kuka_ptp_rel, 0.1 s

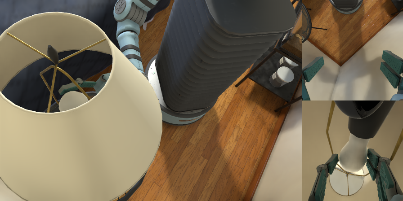R joints 0 41 88 -92 -64 103, 408 -579 1063, 44 -67 61, 88 45 -14, 66. L joints 105 -14 3 4 -107 14, 537 85 1085, 0 0 -100, 0 100 0, 120. Torso joints 302. Camera 603 -534 1534, -35 21 -91, 20 97 15

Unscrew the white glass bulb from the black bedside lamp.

R: PTP_REL {A1 0.02, A2 0.03, A3 0.08, A4 0.10, A5 0.04, A6 -0.10}
R: GRIP(55.2)
L: PTP_REL {A1 0.02, A2 0.00, A3 -0.05, A4 0.01, A5 0.02, A6 0.00}
